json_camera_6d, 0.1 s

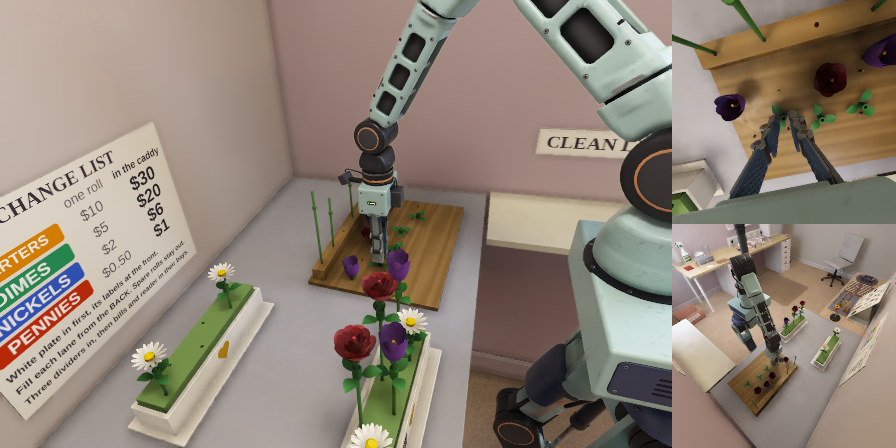R 100 60 926, 8 83 54, 35 -54 77, 19. Base. Camera 615, -8 -84 -54
{"arm": {"position": [0.100, 0.060, 0.926], "rotation": [-0.935, -0.124, 0.333, 0.345, -0.537, 0.770], "gripper": 0.019}, "base": [0.000, 0.000, 0.000]}

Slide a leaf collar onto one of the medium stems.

{"arm": {"position": [0.101, 0.070, 0.932], "rotation": [-0.935, -0.125, 0.332, 0.345, -0.538, 0.769], "gripper": 0.019}, "base": [0.000, 0.000, 0.000]}
